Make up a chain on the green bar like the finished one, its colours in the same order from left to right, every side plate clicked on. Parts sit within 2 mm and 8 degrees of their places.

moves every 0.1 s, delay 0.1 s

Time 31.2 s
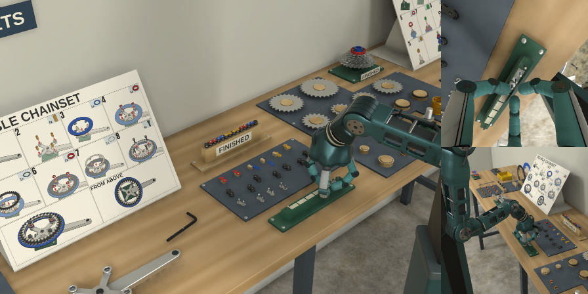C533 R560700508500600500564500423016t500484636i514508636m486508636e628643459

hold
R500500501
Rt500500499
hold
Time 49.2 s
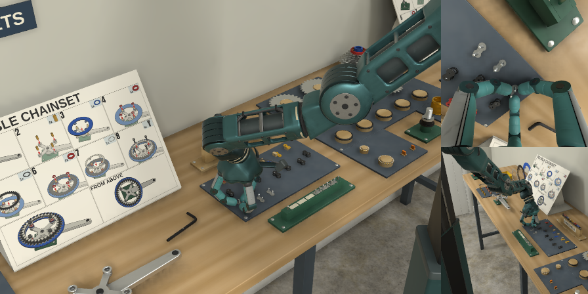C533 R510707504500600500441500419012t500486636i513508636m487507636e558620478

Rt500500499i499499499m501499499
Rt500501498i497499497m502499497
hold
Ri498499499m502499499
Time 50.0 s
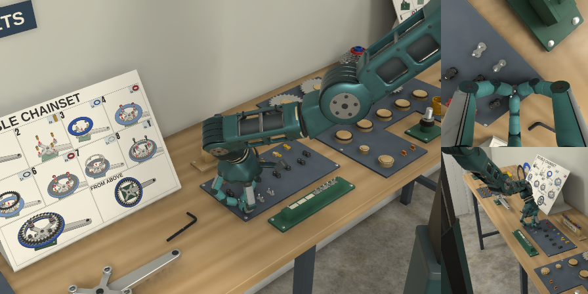C533 R510706503500600500441500419012t500486636i513507636m488507636e558621478

R502492500500497500500
R506487500500494500500
R514485499500487500500
R521485499500480500500
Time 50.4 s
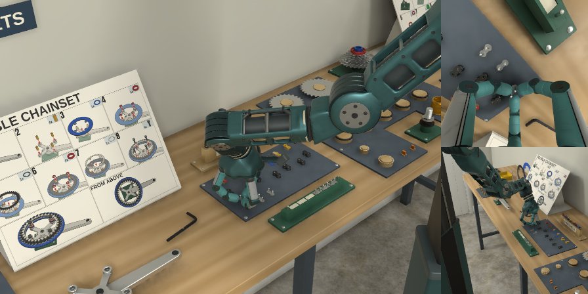C533 R513702503500600500450500414012t500486636i513507636m488507636e567628476

R529487498500473500500
R537489498500466500500
R544491498500460500500
R549494498500454500500
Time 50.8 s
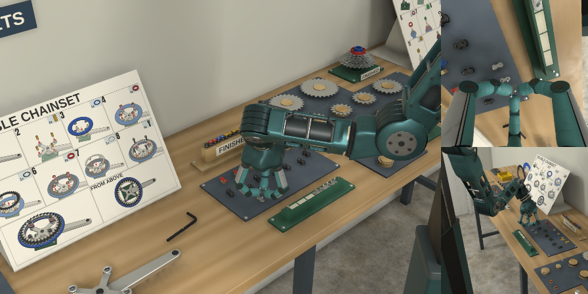C533 R525697503500600500487500401012t500486636i513507636m488507636e584637473

R550498498500452500500
R545500498500457500500
R536500499500465501500
R522502499501478501500
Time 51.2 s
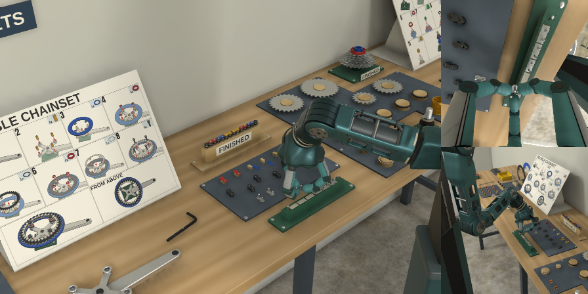C533 R545696502500600500550500413012t500486636i513507636m488507636e614644467

R511505500501488500500
R504507500500495499500
R501508500
R501508500
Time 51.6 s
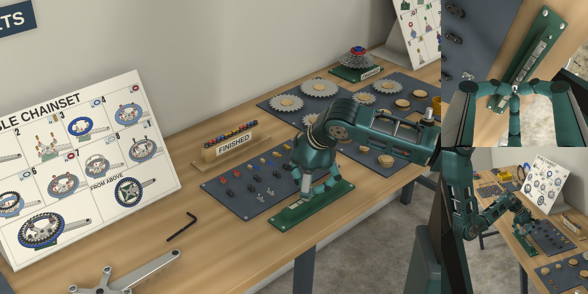C533 R550698502500600500564500423012t500486636i513507636m488507636e622643464

R501506500
R500503500
hold
hold
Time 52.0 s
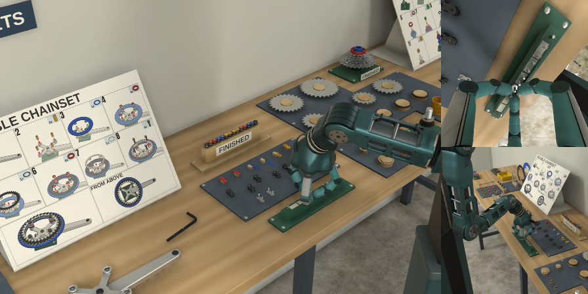C533 R550700502500600500563500423012t500486636i513507636m488507636e622643464

R500501500
hold
hold
Rt500501500m501499499
Rt500501500i500499500m500499500
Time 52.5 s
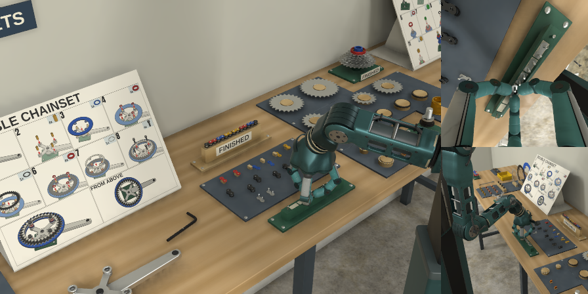C533 R550700502500600500563500423012t500486636i513507636m488507636e622643464

Rt500499500i501500500m499500500
Rt500498500i502501500m498501500
hold
hold
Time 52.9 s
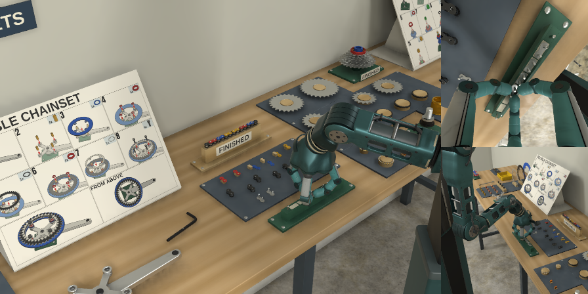C533 R550700502500600500563500423013t500485636i513508636m487507636e622643464

R500500500t500499500
R500499499
R501498499
R502499498
R502500498
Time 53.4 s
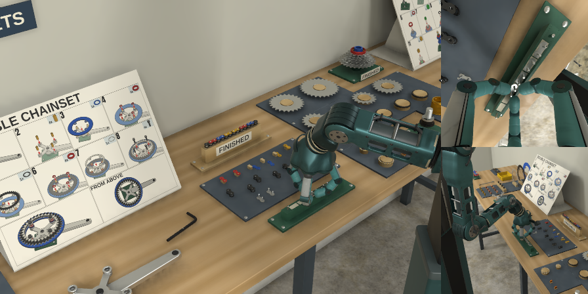C533 R550700502500600500563500423016t500484636i514508636m486508636e623643464

R501502498
R501503499
R500502498
R500502497t500499501
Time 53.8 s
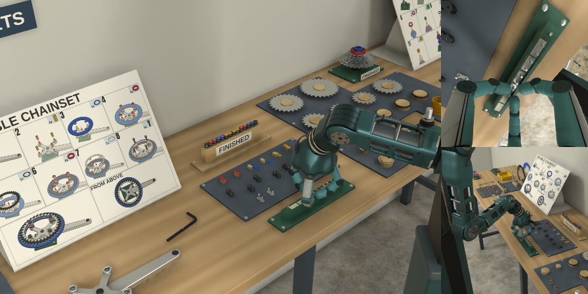C533 R551700501500600500563500423016t500484636i514508636m486508636e624643464

R501502497i500500501
R501502497m499500501
hold
R501501499t500499502
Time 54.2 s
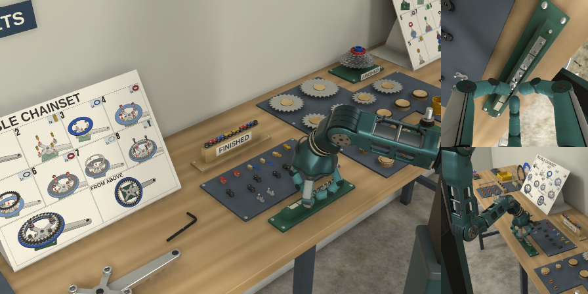C533 R551700500500600501563501423017t500483635i514508637m486508636e624643464

R500500501
R500499503
hold
R500499501
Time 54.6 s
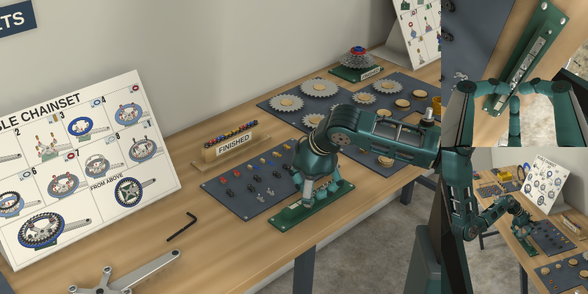C533 R551700501500600500563500423017t500483636i514508637m486508637e624643464

hold
hold
R499498500t500497500i503502500m497502500
R499495500
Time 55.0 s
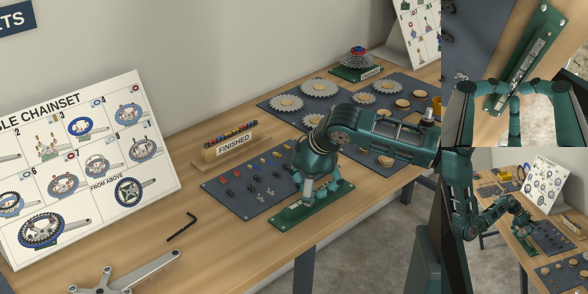C533 R551700501500600500563500423017t500483637i514508637m486508637e624643464

R500491500t500498499m498501500
R500488500
R501490500
R500493500
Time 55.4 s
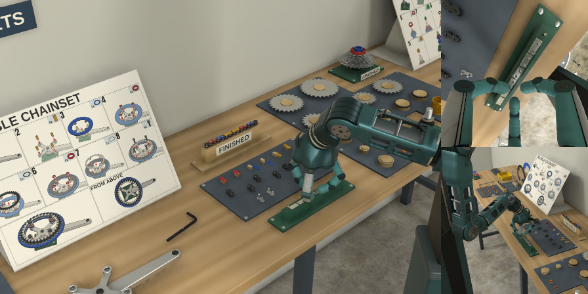C533 R550696501500600500563500423023t500480636i517510637m483510637e623643464

hold
hold
R500500500
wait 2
R500499500e500503500
Re499508500
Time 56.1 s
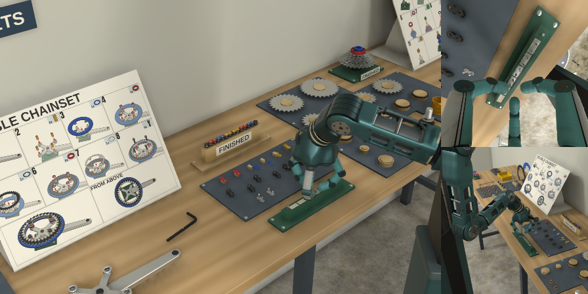C533 R551695501500600500563500423023t500480636i517510637m483510637e623643464

Re498513501
Re498515501
R500500500e498514501
Re498510501
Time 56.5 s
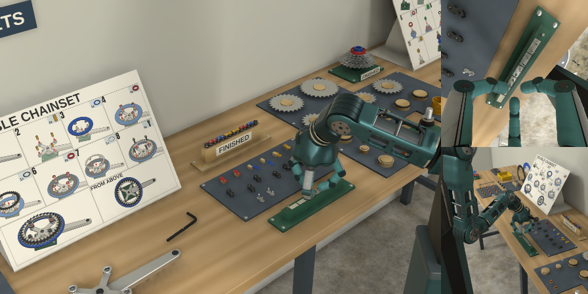C533 R551694501500600500563500423023t500480636i517510637m483510637e622650464

R500500500
hold
hold
hold
